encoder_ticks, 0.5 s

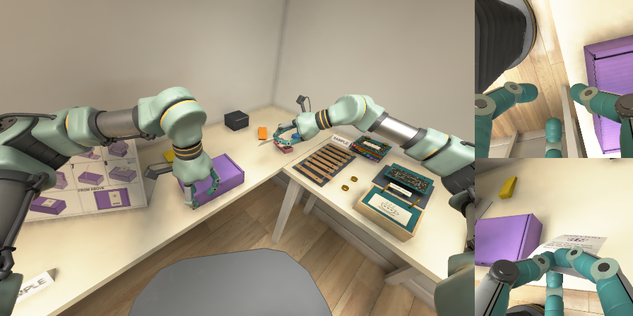R joints 85 60 -75 98 -90 58 -69, 596 -223 192, 47 65 -60, 14 -72 -68, 0, tips 0 -5 146, 8 3 146, -7 5 146. L joints 98 24 -81 117 -120 121 98, 391 61 151, 0 0 -100, 71 71 0, 38, tips 0 27 147, 23 -14 147, -24 -14 147. Torso joints 269. Base. Head -7 40. Camera 107 -11 514, 76 -9 -65, -12 -99 0
3011,2731,1198,3165,1026,2710,1260,0,0,-5,146,8,3,146,-7,5,146,3160,2319,1128,3382,688,3423,3168,38,0,27,147,23,-14,147,-24,-14,147,269,0,0,2048,1969,2505

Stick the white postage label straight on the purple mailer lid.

3012,2732,1197,3169,1024,2710,1264,0,0,2,143,-2,-1,141,2,-1,141,3160,2320,1130,3387,688,3424,3171,38,0,27,147,23,-14,147,-24,-14,147,269,1,-1,2050,1968,2504
